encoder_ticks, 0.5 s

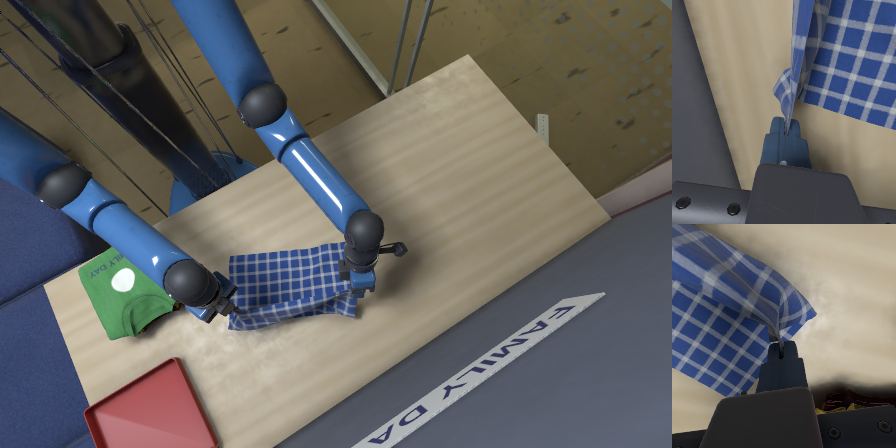R joints -22 14 82 -4 -89 0, 525 -55 100, 14 -2 -99, 37 -93 7, 2. L joints 6 26 64 16 -72 -125, 661 221 116, 34 -23 -91, -83 39 -40, 2. Torso joints 801. Base. Camera 721 128 993, -25 15 -96, 54 84 0
1800,2212,2979,2000,1032,2044,2,2121,2343,2781,2231,1224,630,2,801,0,0,2048

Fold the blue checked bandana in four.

1767,2178,3014,2001,1019,2079,0,2156,2258,2879,2262,1224,592,0,801,0,0,2048
